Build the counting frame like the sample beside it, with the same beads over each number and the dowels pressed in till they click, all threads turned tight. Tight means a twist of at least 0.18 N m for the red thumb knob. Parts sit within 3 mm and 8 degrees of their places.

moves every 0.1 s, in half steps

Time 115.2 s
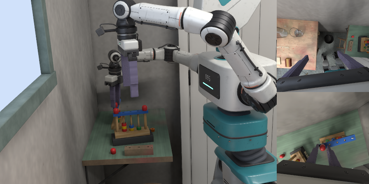C517 R462658715497600502547500588034e538594726 L489589547500600500480500598128e556537516

R500498498497470492500
R502500500500458498500
R500500500500450500500
R500500500500458502500
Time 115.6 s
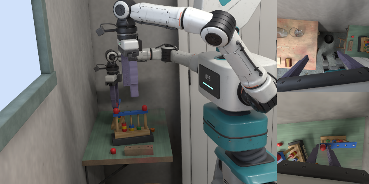C517 R462658714500600500519500598034e536594724 L489589547500600500480500598128e556537516

R500500500500480502500
hold
hold
R500500500500500500465
hold
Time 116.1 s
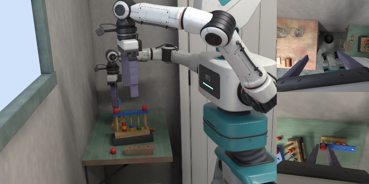C517 R462658714500600500510500600034e536594725 L489589547500600500480500598128e556537516

hold
hold
hold
hold
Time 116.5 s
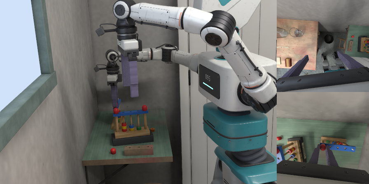C517 R462658714500600499510501600024e536594725 L489589547500600500480500598128e556537516

R500500500500506500500
R500502500500530500500e496490498
R500504500500560498500
R500504500500586498500
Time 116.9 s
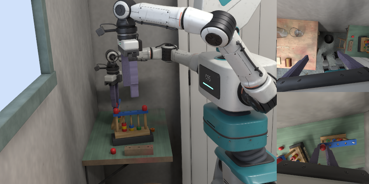C517 R462658714500600500541500591024e536593725 L489589546500600500480500598128e556538516

R500504502500602500500
R500504502500608500500
R500504502500610498500
R500504502500610498500
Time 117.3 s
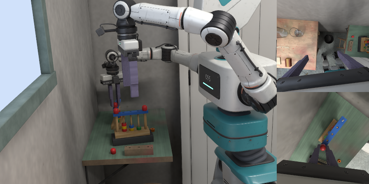C517 R461658714500600500595500531024e536593724 L489589546500600500480500598128e556538516

R502504502500610500500
R502504502500610500500
R502504502500610498500e500492498
R502504502500612498500
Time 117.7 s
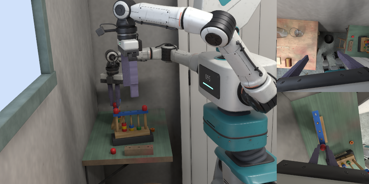C517 R461658714500600500587500450024e536593724 L489589547500600500480500598128e556537516

R502504502500612500500
R502504502500610500500
R502504502500610500500
R502504502500610500500
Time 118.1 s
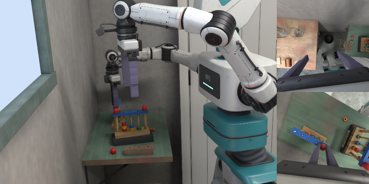C517 R461658714500600501519501402024e536593724 L489589547500600500480500598128e556537516

R502504500498610500500
R502504500498610500500
R502504500500608500500
R502504500500608500500e502496500
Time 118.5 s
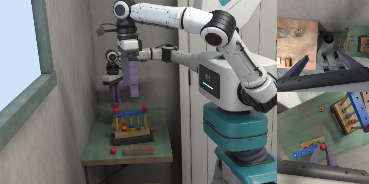C517 R462658715500600500440500420024e536593725 L489589547500600500480500598128e556537516

R502504498498610500500
R500504498498610500500
R500504498500610498500
R500504498500610498500
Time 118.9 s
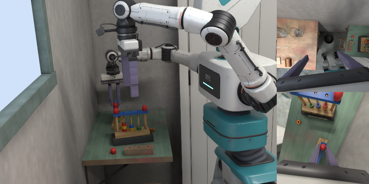C517 R462658715500600500400500492024e536593724 L489589547500600500480500598128e556537516

R500504498500610500500
R502504500500610500500e504494500
R500504500500608500500
R500504498500600500500
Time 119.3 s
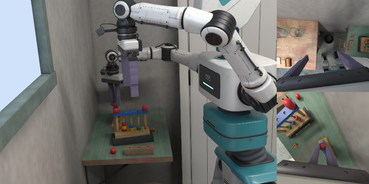C517 R462658715500600500427500568024e536592724 L489589547500600500480500598128e556537516

R500504498500586500500
R500504500500552500500
hold
hold
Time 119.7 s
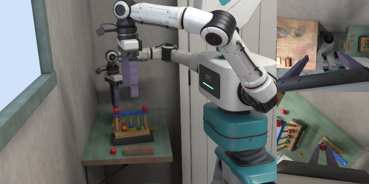C517 R462658714500600500452500588024e536593724 L489589547500600500480500598128e556537516

hold
R498504500500500500511
hold
hold
R500502500
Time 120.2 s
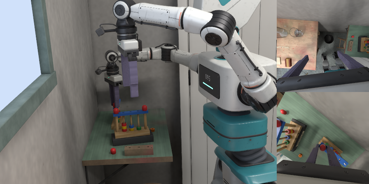C517 R462658714500600500453500588035e536593724 L489589547500600500480500598128e556537516

R500498500500482500500
R500498500500454500500
R500500500500426500500
R500500500500404500500
